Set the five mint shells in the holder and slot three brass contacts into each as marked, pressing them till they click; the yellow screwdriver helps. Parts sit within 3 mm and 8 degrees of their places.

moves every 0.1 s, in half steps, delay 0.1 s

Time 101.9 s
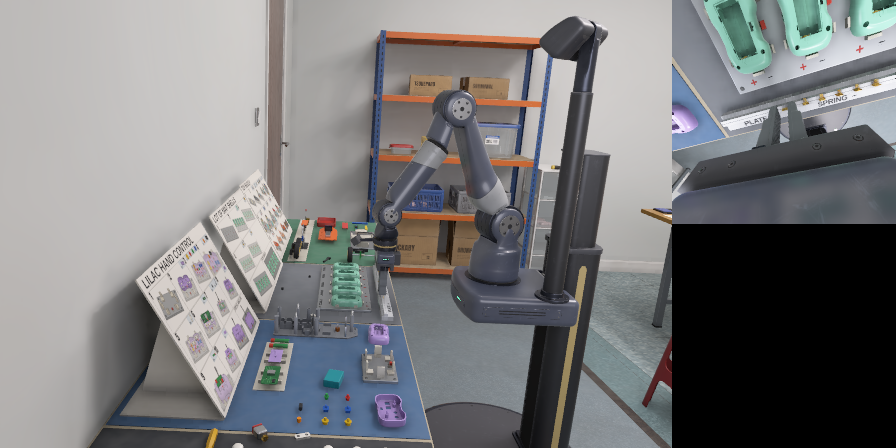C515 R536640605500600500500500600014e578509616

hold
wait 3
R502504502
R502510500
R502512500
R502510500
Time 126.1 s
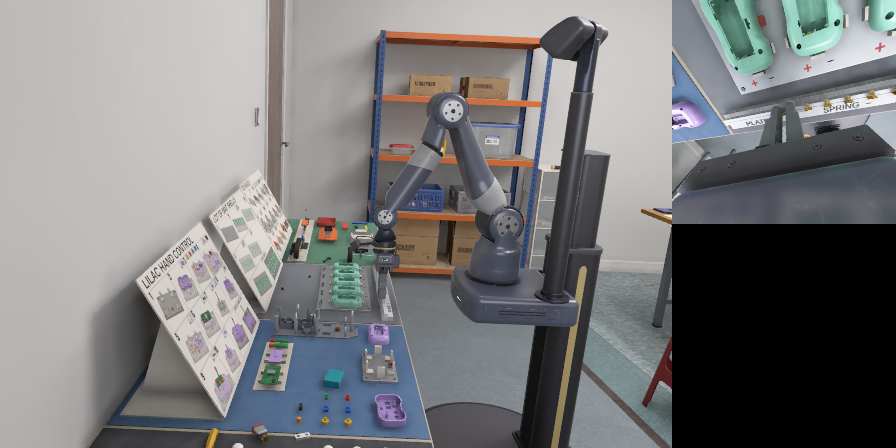C515 R536643605500599490501510599008e575511617

R502502504532500498500
R502502504522500499500
hold
hold
hold
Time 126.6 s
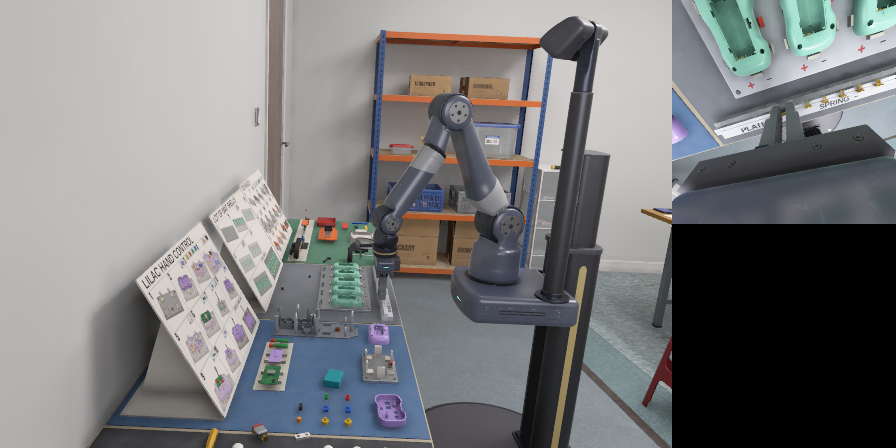C515 R536643605500600508501492600008e575511613

R502502508488500501500
R503502512474500501500
R503502512470500499500
R503500512474500499500
R503500512486500501500
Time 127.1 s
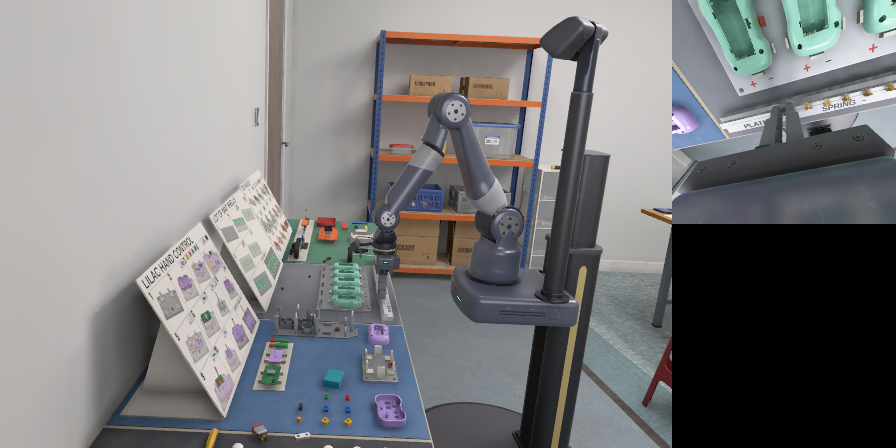C515 R536643605501599488501512599008e575511620

hold
R502500510
R502500510502500500500
hold
hold
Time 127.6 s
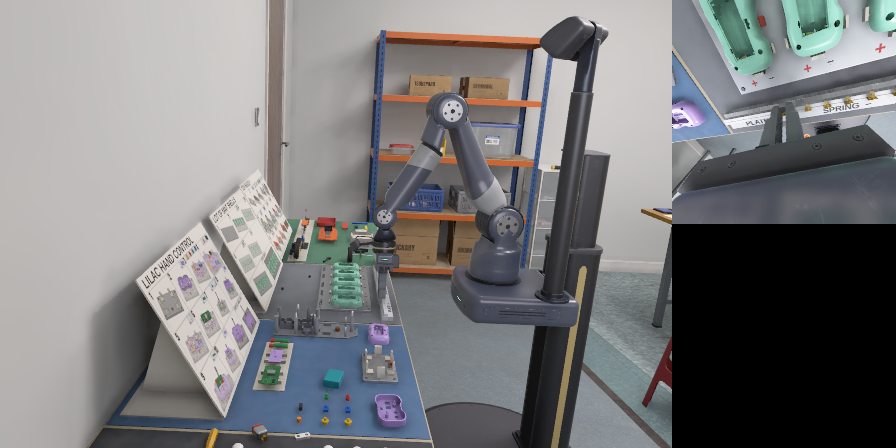C515 R536643605500599483501517599008e575511621

R502500506516500499500
R502500504530498499500
R502502504538498498500
R502502504536500500500
R502502506522500501500
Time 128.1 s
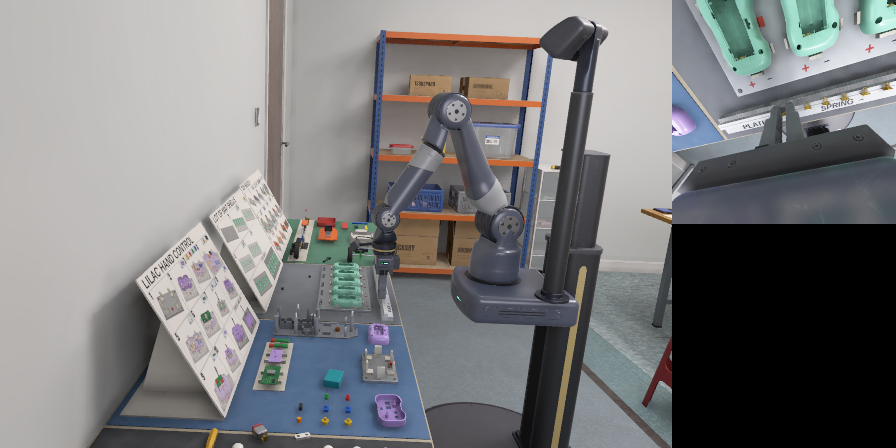C515 R536643605501600503501497600008e576511613

hold
R502502506
hold
hold
R502504508488500499500
R504504510472500499500
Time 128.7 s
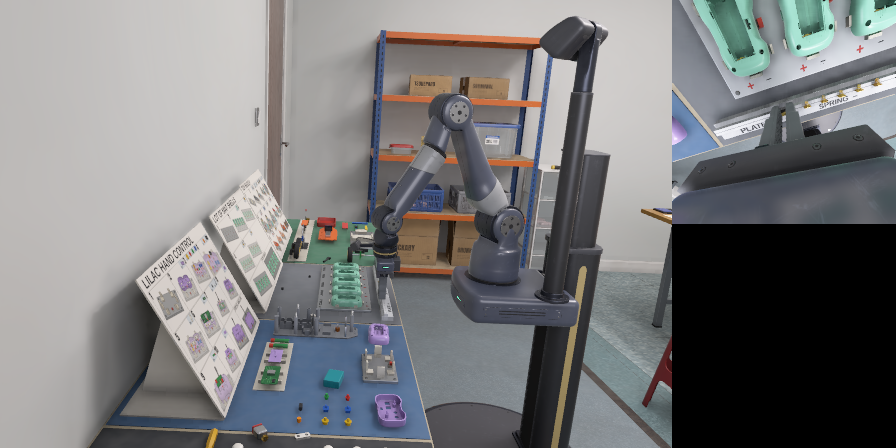C515 R536643605500600508501492600008e575511614

R504504510466500502500
R502502510474500501500
R502502510486500501500
hold
R502502510502498500500
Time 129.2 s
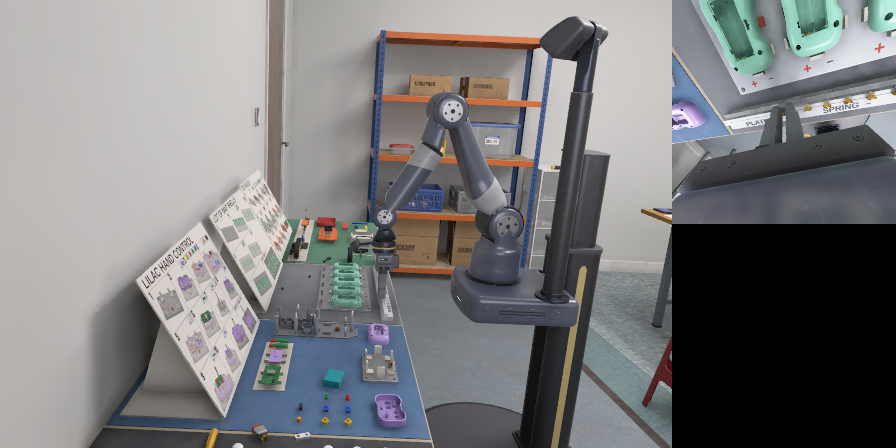C515 R536643605500599483501517599008e575511621

hold
hold
R504502506516500499500
R504502504530500499500
R504502504536498498500
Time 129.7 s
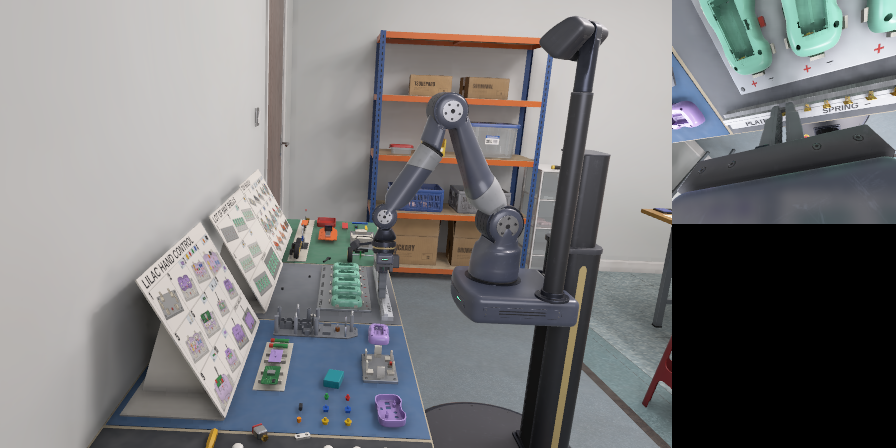C515 R536643605500600490501510600008e575511617

R504502504534500498500
R502504506524500499500
hold
R502504506
hold
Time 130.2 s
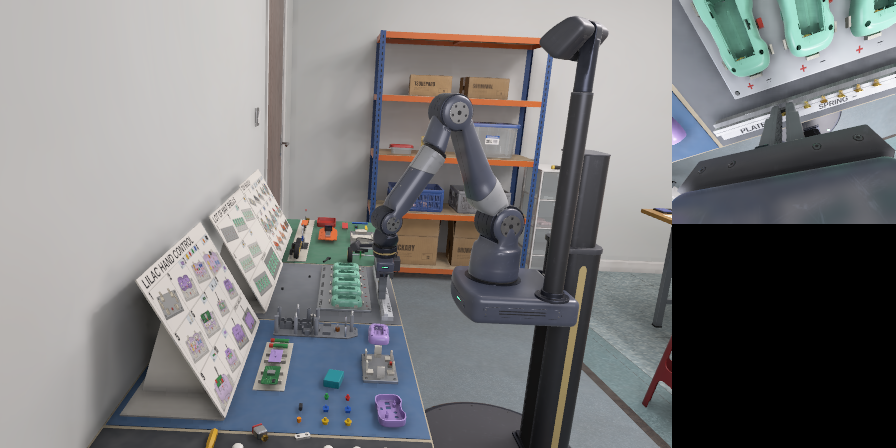C515 R536643605500600509501491600008e575511612

hold
R504502504496500500500
R504500504490500500500
R504498504486500499500
R504496504488500499500
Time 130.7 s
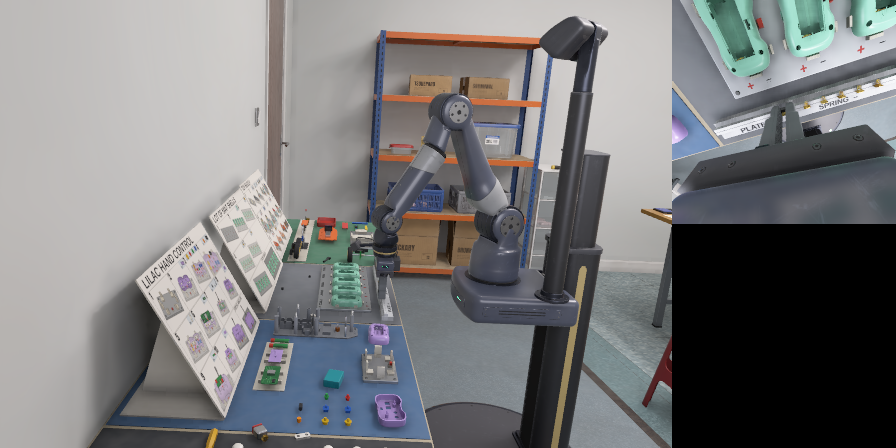C515 R536643606500600503501497600008e576511615

R502496502494500500500
hold
hold
hold
hold
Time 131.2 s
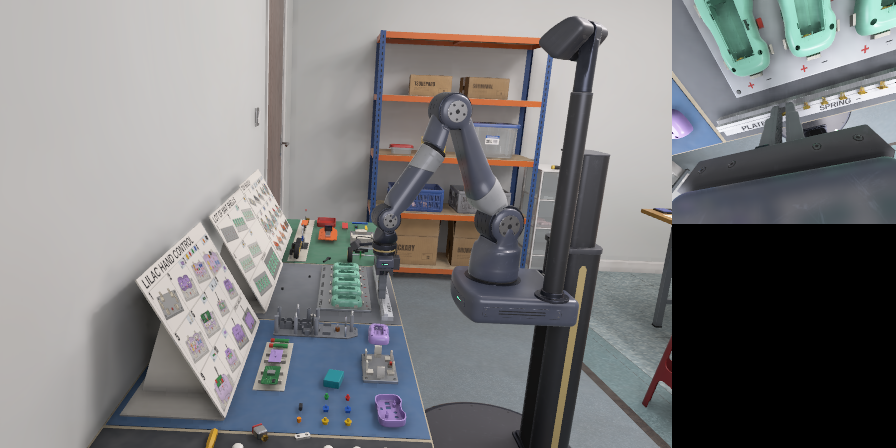C515 R536643606500600500501500600008e576511615

hold
R504496500492500500500
R504496498488500501500
R504496498486500499500
R504496498486500499500
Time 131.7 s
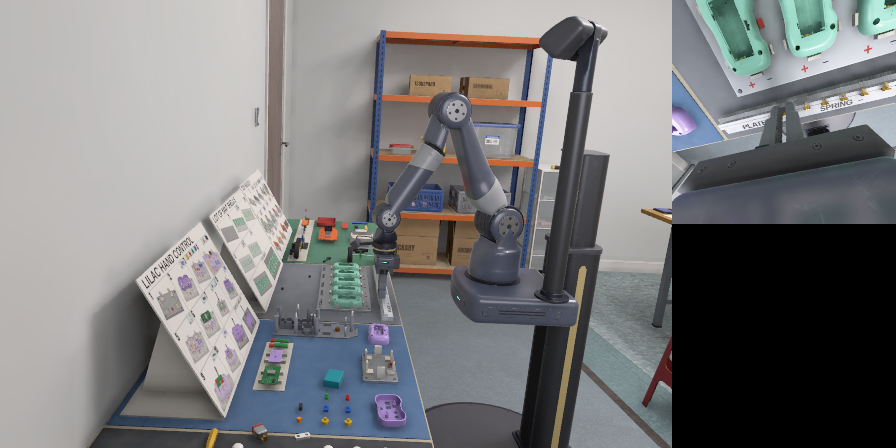C515 R536642606500600494501506600008e576510617

hold
hold
R504496498504500500500
R504496498508500500500
R504498498512500497500
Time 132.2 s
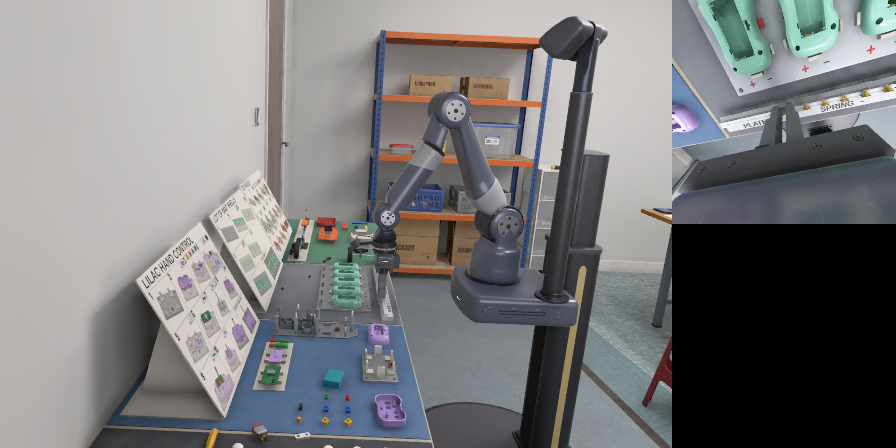C515 R536642606499600494500506600008e576510617

R504498498512500497500
hold
hold
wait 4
R502498500
R502500500500502500510
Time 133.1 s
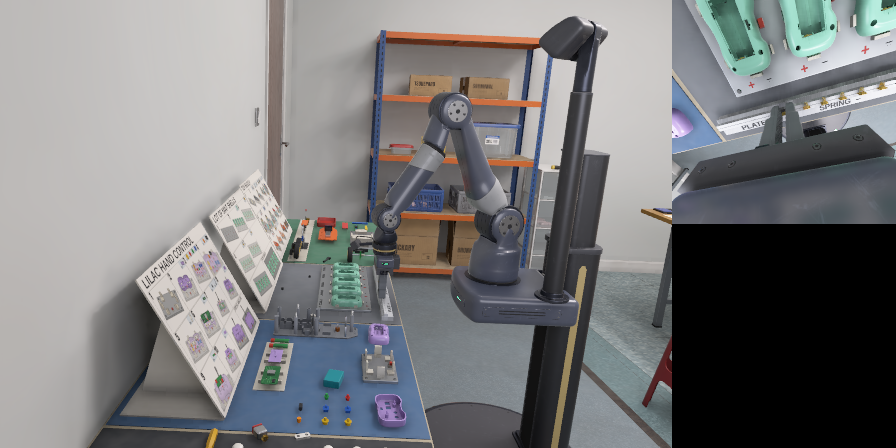C515 R536642606500600500500500600008e576511616

R502500500500502500506
hold
hold
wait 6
R502498502
hold
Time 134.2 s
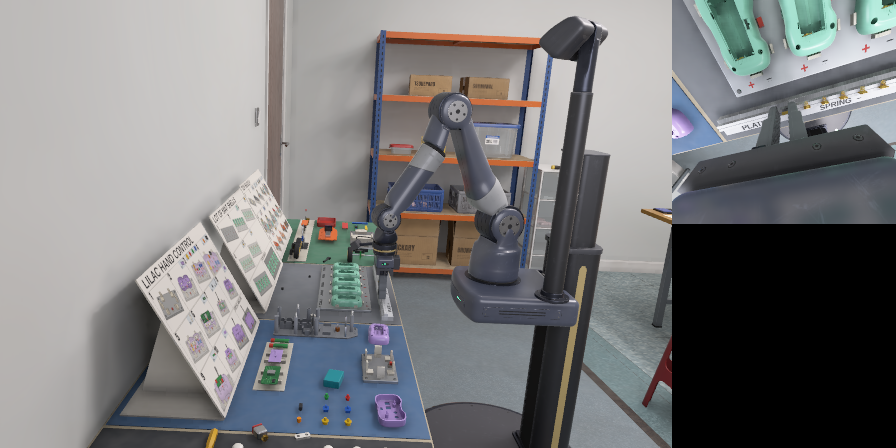C515 R536642606500600500501500600014e576511615

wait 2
R502498500500498500497
hold
R500500502500500500497
R500500502
hold
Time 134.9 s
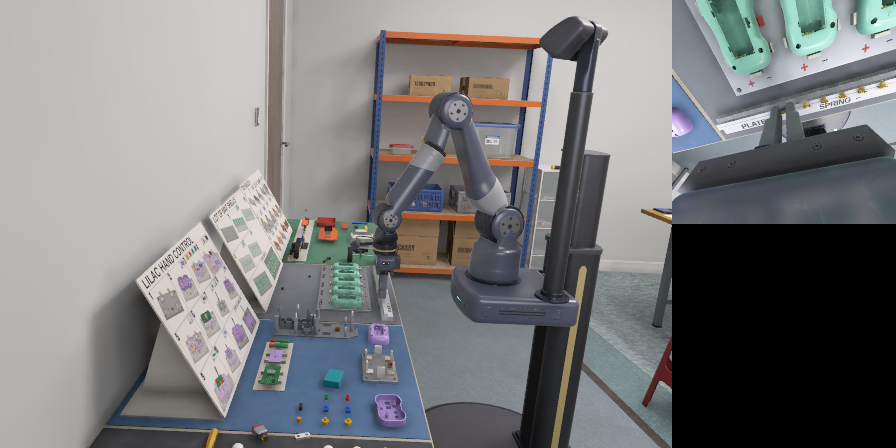C515 R536642606500600500500500600009e576510615

hold
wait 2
R500492502
R500486502
R500478502
R500476504
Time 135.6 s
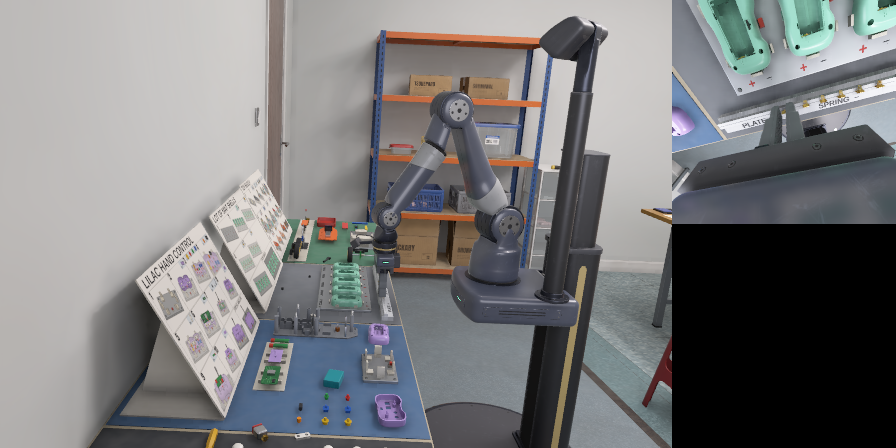C515 R536640606500600500500500600009e578509616

R495480524
R488488549
R481492571
R478494585
R476496593
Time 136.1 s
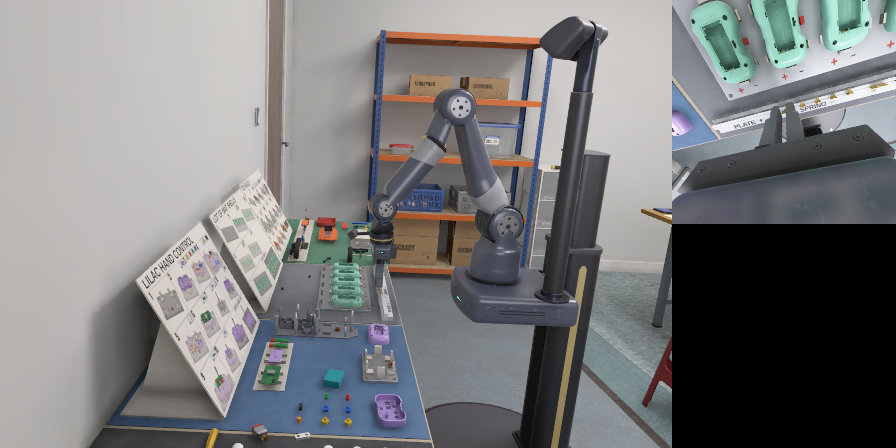C515 R533636617500600500500500600009e579508624

R475498597500500500500
R475500595
R475502595
R475500597
R475500597
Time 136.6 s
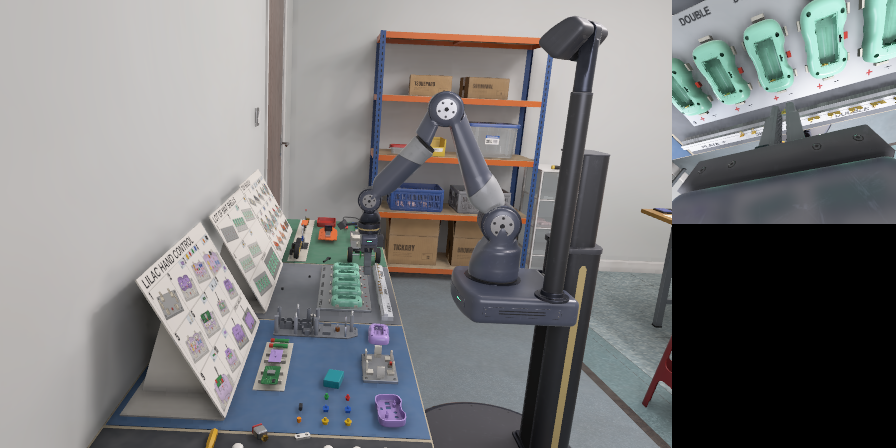C515 R525636643501600499500501600009e574511636

R475500595
R475502595
R478500587
R482500575500500502500
R487504555
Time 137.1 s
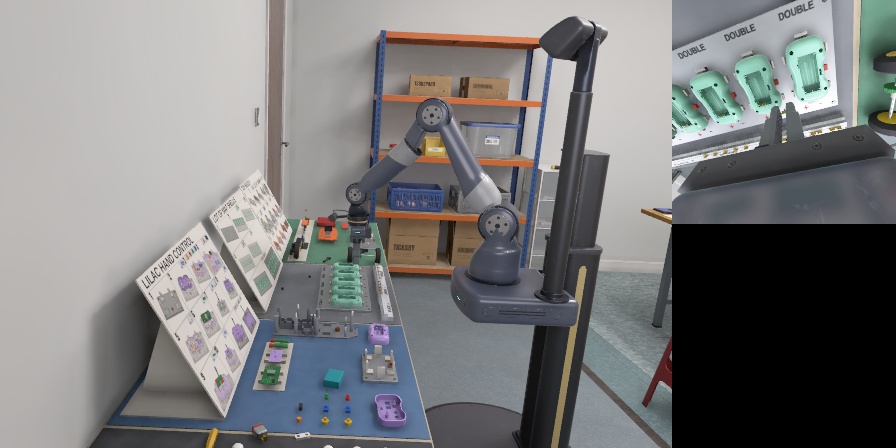C515 R518636668501600499500501600009e570516648

R492508532
R497508514
R500504504
R500502500
hold
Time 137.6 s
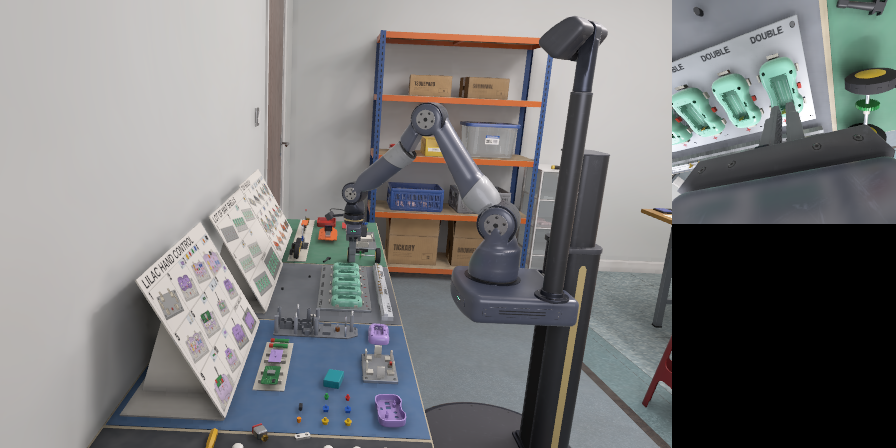C515 R516638674500600499500501600009e569518651

hold
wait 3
R502498498
hold
hold
hold
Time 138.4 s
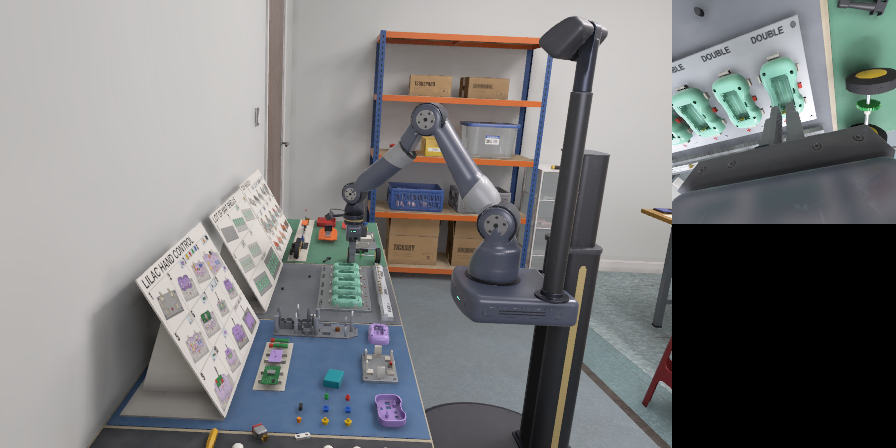C515 R516638674500600500500500600009e569518650

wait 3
R502502500504500504500
R504506500508500510500
R504506498
R504504498504498504500
R502504500
R502506500500500500500
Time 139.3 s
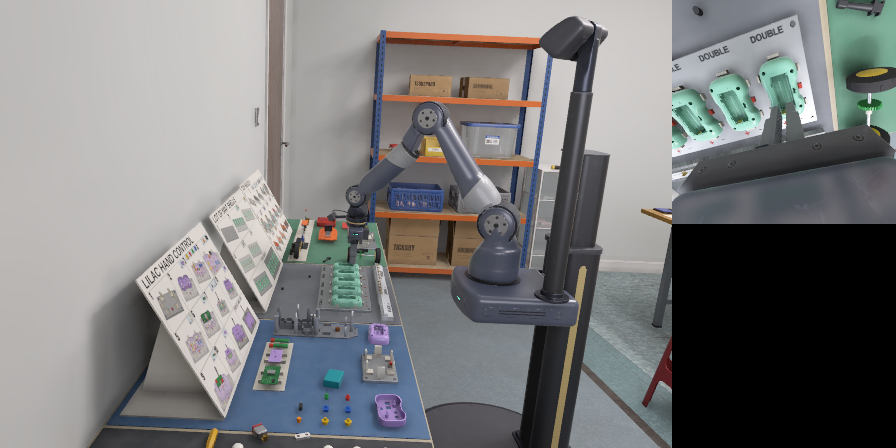C515 R517640674495600504500496600009e570517649

R502506500
R500506502
hold
hold
hold
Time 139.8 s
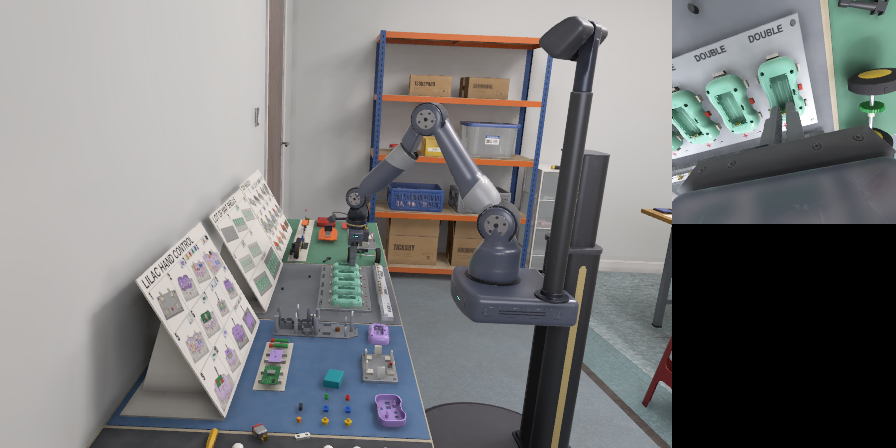C515 R517641674495600504500496600009e569518650

hold
hold
hold
R502500500500500500505
hold
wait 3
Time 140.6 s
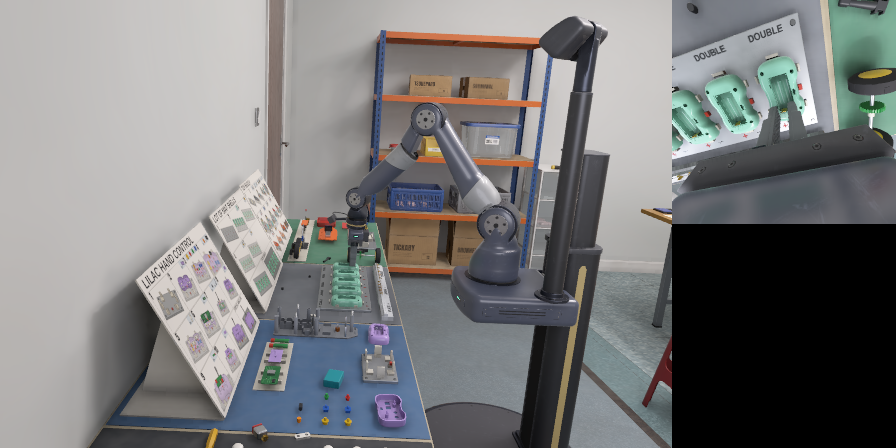C515 R517641674495600504500496600014e569518650

hold
R507486486
R517476469
R531480444498500498500
R542492422
R550498407498502496500
R550498407496502496500
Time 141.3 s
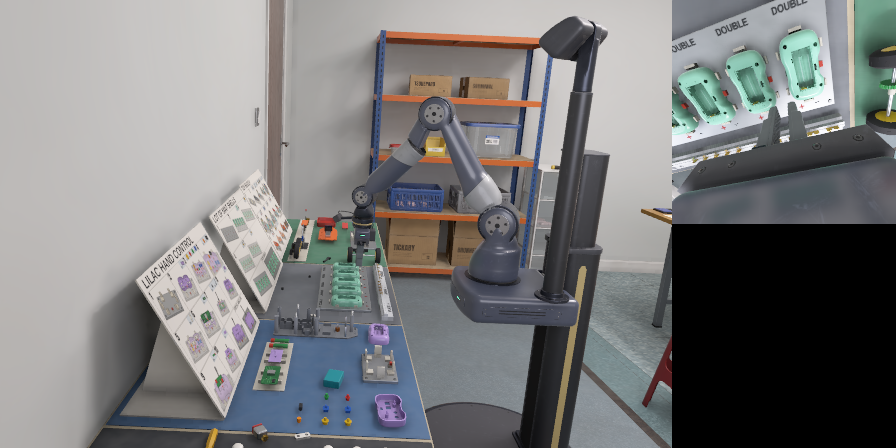C515 R524638660496600503500497600014e575512641

R550498407496500496500
R544498418496500496500
R533502438
R522504461498500498500
R511506479
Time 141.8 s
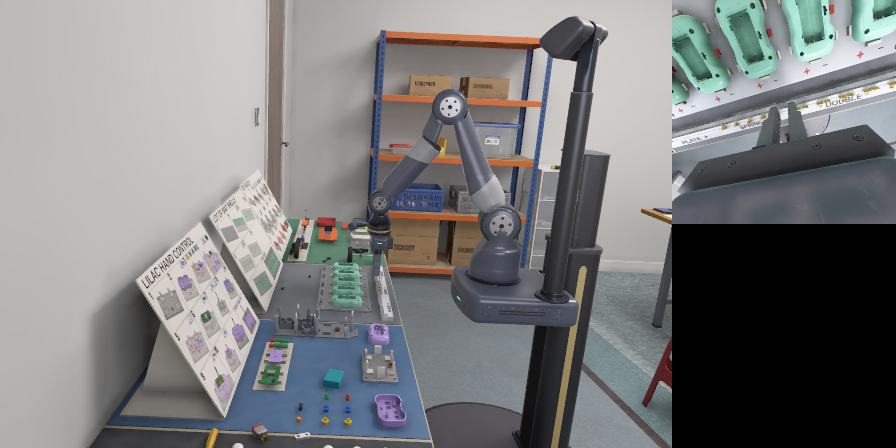C515 R536638639500600501501499600014e579508632

R504504492
R502502498
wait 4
R500500502
hold
hold
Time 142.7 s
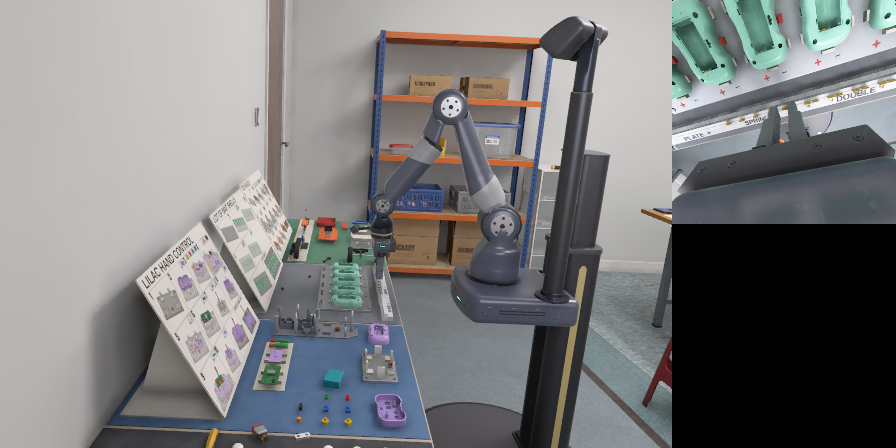C515 R536639638500600500501500600014e579508632

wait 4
R502508502
R502514500
R500514500
R500510500
hold
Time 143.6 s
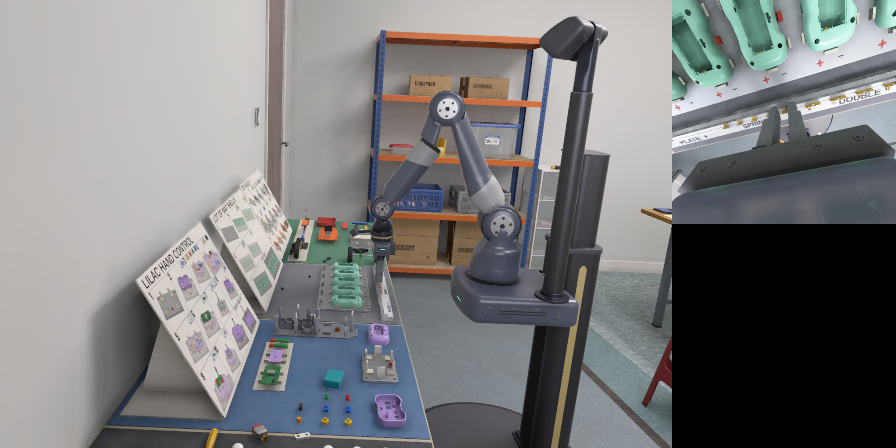C515 R536642638500600500500500600014e576510632

R502502500
hold
hold
R500498502500500500497
hold
R502500500500500500497
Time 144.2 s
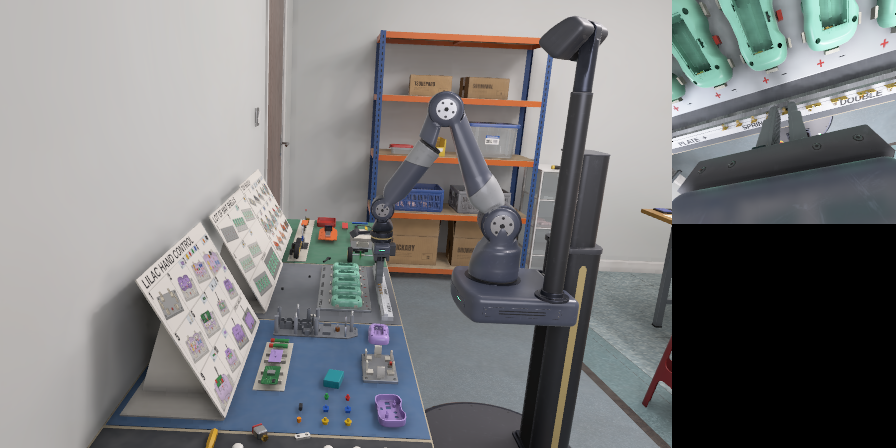C515 R536642638500600500501500600011e576510633

R502500500
hold
hold
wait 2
R500492500
R500486500
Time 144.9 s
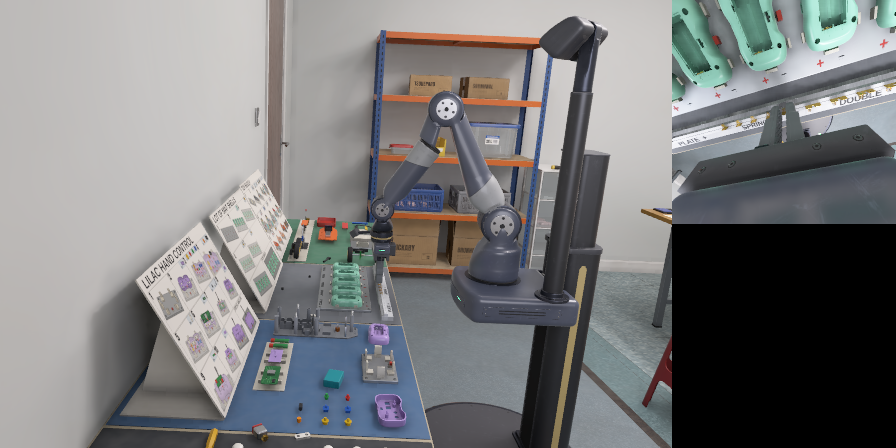C515 R536642638500600500501500600009e576510632

R502478500
R498474504
R489478525
R476486549
R466492574498500502500
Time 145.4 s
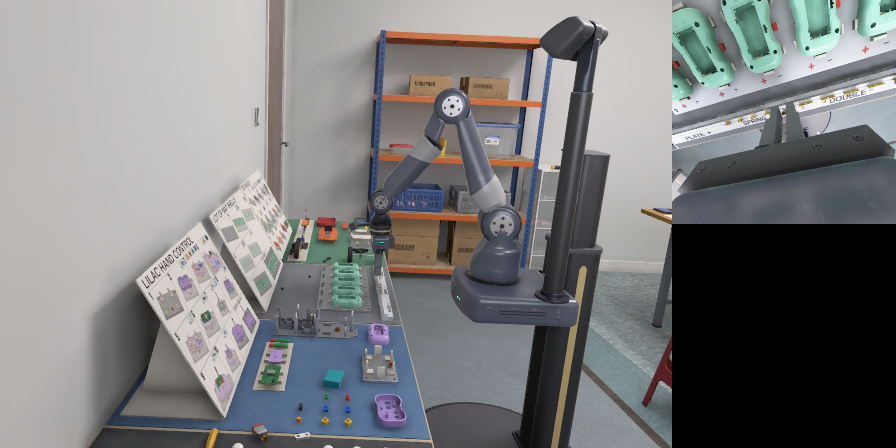C515 R533636645500600500500500600009e579508634

R458496588
R455500594500500502500
R453500594
R456500588502500502500
R462500582502500504500
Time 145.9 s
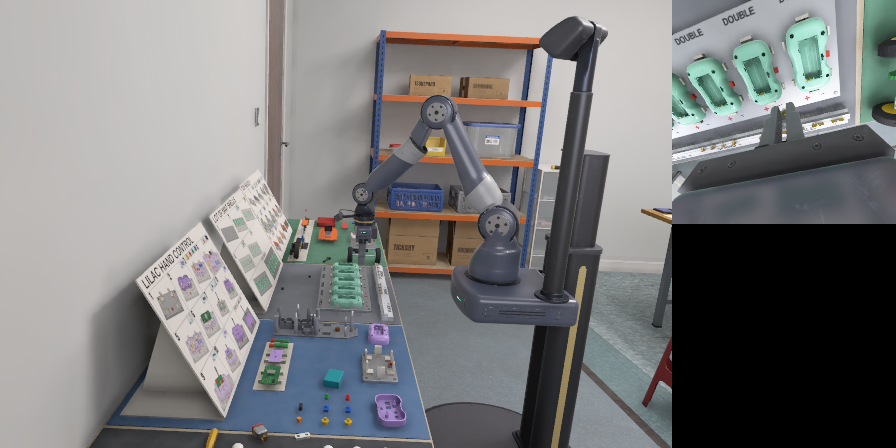C515 R521636667498600499500501600009e573514646

R471504561
R482506539
R493506518
R496504508
hold
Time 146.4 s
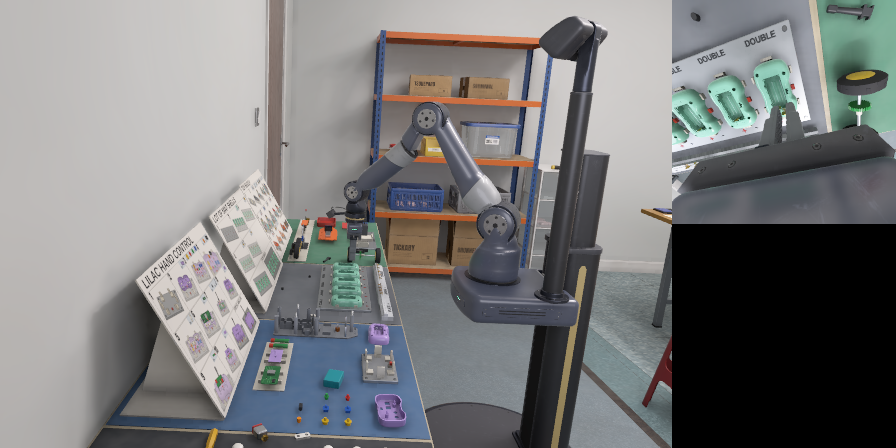C515 R516637677497600500500500600009e570518652

hold
R502500498
hold
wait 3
R502498498
hold
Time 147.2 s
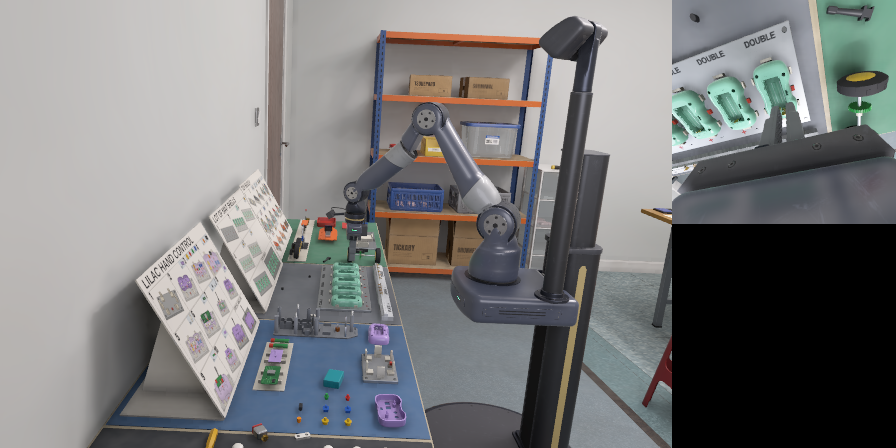C515 R516638677497600500500500600009e570518652

hold
R502500500
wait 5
R502504500
R502508502
R502510502
R502508500
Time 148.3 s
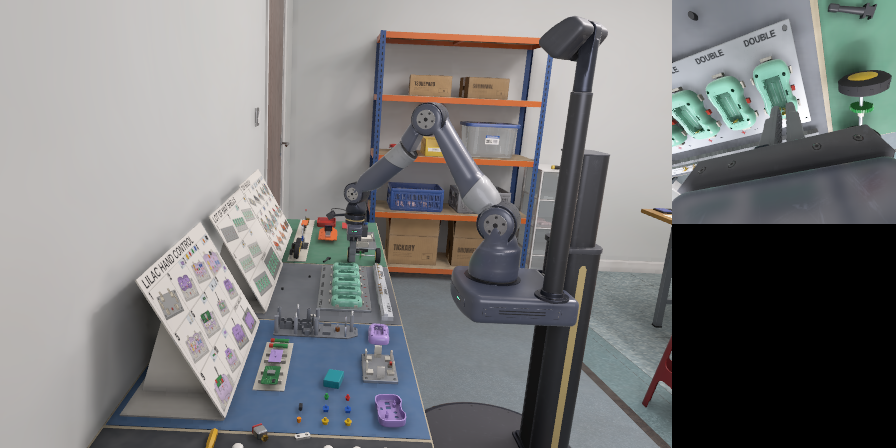C515 R517639677497600500500500600009e569519652

R502506498
R502504500
R502506500
R502506500
hold
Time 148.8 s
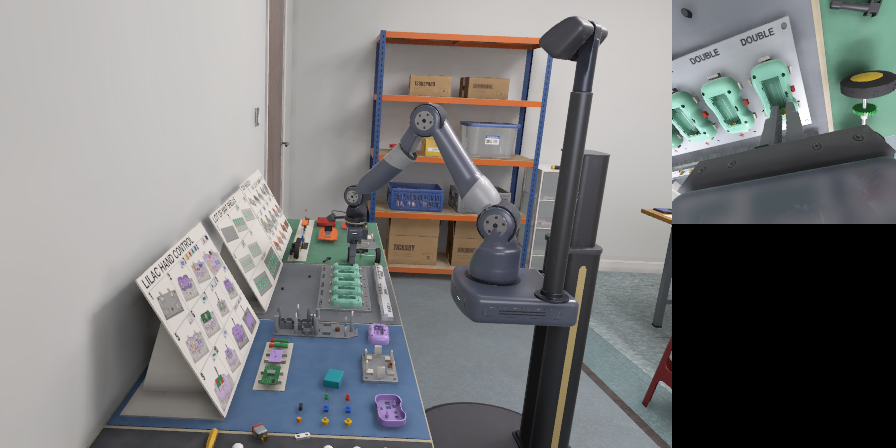C515 R517641677497600500500500600009e568519652

R500500500
hold
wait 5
R502498500500500500504
hold
hold
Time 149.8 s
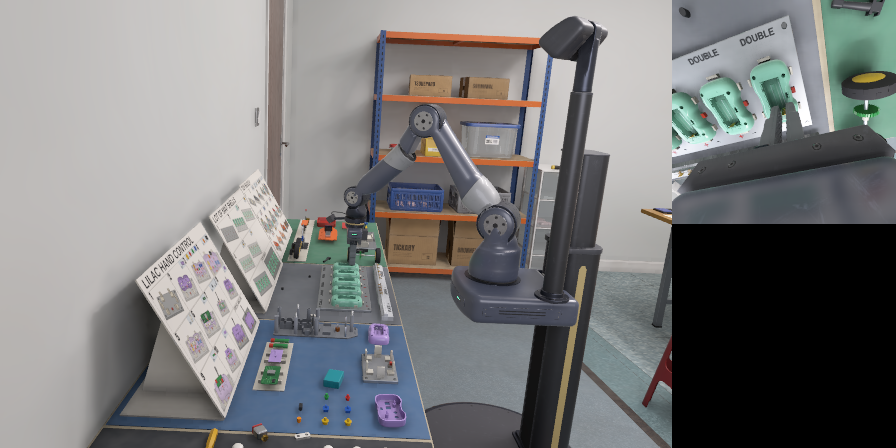C515 R517641677497600500500500600013e568520652

hold
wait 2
R505488488
R513476473
R523480447
R534492424500500498500
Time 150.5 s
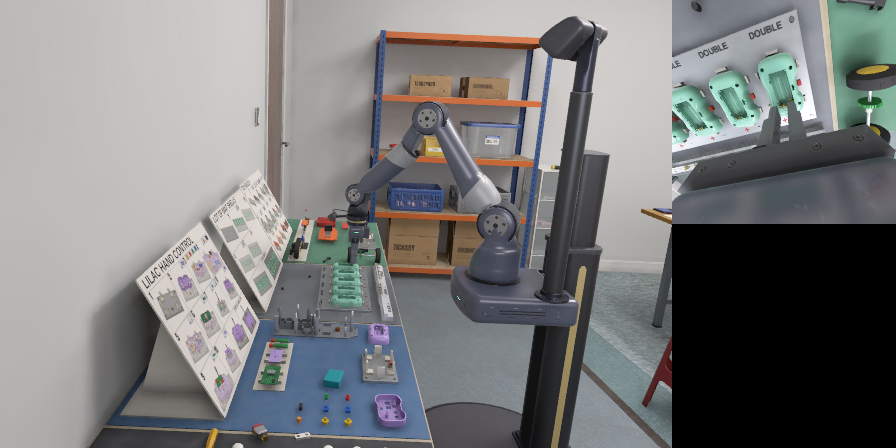C515 R519638671497600500500500600013e571516649

R540498410
R541498404
R541498404500500498500
R542498406
R538498412498500498500
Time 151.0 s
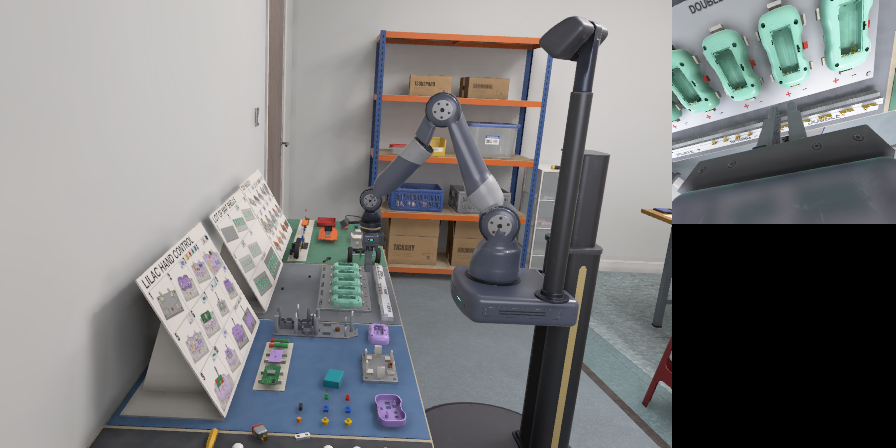C515 R531638645499600501500499600013e577510636

R534500422
R525502443498500498500
R516506463
R507506482
R504506494
